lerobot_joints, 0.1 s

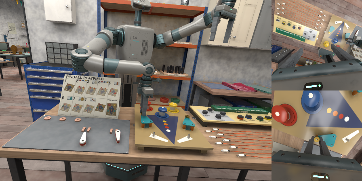R joints 64 40 -83 112 -112 88 -5, 529 -183 88, 0 0 -100, 97 -24 0, 24. L joints 120 35 -97 83 -67 103 -130, 632 231 533, 0 0 -100, 0 -100 0, 128. Torso joints 833. Base. Camera 1130 -598 452, -82 48 -30, 48 87 7
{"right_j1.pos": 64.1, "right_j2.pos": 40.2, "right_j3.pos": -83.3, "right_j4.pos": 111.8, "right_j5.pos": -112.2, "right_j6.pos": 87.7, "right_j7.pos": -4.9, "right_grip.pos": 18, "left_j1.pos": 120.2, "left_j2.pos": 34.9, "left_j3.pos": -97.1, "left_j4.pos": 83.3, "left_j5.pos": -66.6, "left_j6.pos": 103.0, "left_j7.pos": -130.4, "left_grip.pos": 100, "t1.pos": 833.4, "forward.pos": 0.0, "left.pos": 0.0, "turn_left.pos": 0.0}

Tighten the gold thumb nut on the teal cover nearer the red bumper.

{"right_j1.pos": 62.3, "right_j2.pos": 39.8, "right_j3.pos": -80.5, "right_j4.pos": 111.4, "right_j5.pos": -112.5, "right_j6.pos": 89.7, "right_j7.pos": 14.1, "right_grip.pos": 0, "left_j1.pos": 120.2, "left_j2.pos": 34.9, "left_j3.pos": -97.1, "left_j4.pos": 83.4, "left_j5.pos": -66.6, "left_j6.pos": 103.0, "left_j7.pos": -130.4, "left_grip.pos": 100, "t1.pos": 833.7, "forward.pos": 0.1, "left.pos": 0.1, "turn_left.pos": 0.0}
